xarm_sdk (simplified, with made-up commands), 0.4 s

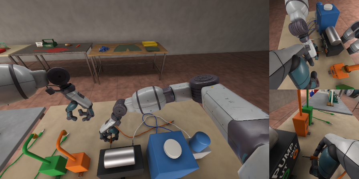R 403 113 878, -39 -15 -91, 11 97 -21, 1, tips 24 42 133, 27 71 135, 9 56 78. L 448 257 1074, -40 32 -86, -14 90 41, 10, tips 24 -37 133, 26 -80 135, 9 -54 93. Base. Camera 126 -10 1547, 75 -9 -65, -11 -99 0
right.set_servo_cartesian([403.2, 112.5, 877.9, -167.1, -21.3, 168.7])
right.set_gripper_position(9)
right.move_thumb(24.5, 41.7, 132.6)
right.move_index(27.1, 71.0, 134.7)
right.move_middle(8.9, 55.6, 78.4)
left.set_servo_cartesian([448.2, 256.8, 1073.9, 154.6, -18.6, -162.7])
left.set_gripper_position(71)
left.move_thumb(23.9, -36.6, 133.0)
left.move_index(26.3, -79.8, 135.1)
left.move_middle(8.9, -54.2, 92.8)
base.move(0.0, 0.0, 0.0)

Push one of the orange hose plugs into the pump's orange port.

right.set_servo_cartesian([403.6, 112.8, 878.0, -167.3, -21.2, 168.8])
right.set_gripper_position(0)
right.move_thumb(25.5, 47.7, 130.6)
right.move_index(28.1, 66.0, 132.7)
right.move_middle(8.9, 55.6, 78.3)
left.set_servo_cartesian([448.9, 256.7, 1074.6, 154.6, -18.5, -162.7])
left.move_thumb(23.7, -36.8, 133.0)
left.move_middle(8.9, -54.3, 92.1)
base.move(0.0, -0.1, 0.0)
